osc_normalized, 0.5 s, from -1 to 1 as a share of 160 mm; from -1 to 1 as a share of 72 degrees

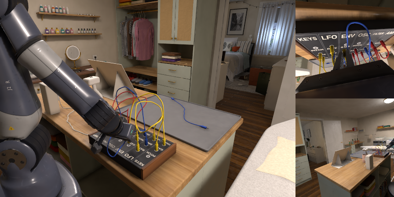R 364 -83 92, 62 23 -75, -35 94 0, 11. Base. Camera -20 -544 470, 69 64 -34, 68 -74 -1

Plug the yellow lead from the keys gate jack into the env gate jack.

[0.040, 0.062, -0.021, 0.002, -0.001, -0.001, 1.00, 0.000, 0.000, 0.000]
